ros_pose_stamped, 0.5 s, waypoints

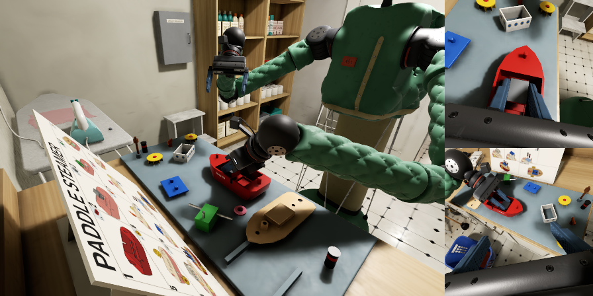R 774 -149 1116, 54 48 -69, 67 -75 0, 110. L 895 36 946, 5 -68 -73, -100 -7 0, 33. Camera 1235 442 1300, -53 -70 -48, -80 60 1
right_pose: {position: {x: 0.7736, y: -0.1494, z: 1.1164}, orientation: {x: -0.859, y: -0.328, z: -0.368, w: 0.138}}
right_gripper: {position: 0.1100}
left_pose: {position: {x: 0.8946, y: 0.0359, z: 0.9462}, orientation: {x: 0.681, y: -0.635, z: 0.268, w: 0.247}}
left_gripper: {position: 0.0330}

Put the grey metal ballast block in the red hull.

right_pose: {position: {x: 0.7737, y: -0.1494, z: 1.1163}, orientation: {x: -0.859, y: -0.328, z: -0.368, w: 0.139}}
left_pose: {position: {x: 0.8941, y: 0.0350, z: 0.9387}, orientation: {x: 0.681, y: -0.635, z: 0.268, w: 0.247}}
left_gripper: {position: 0.0430}
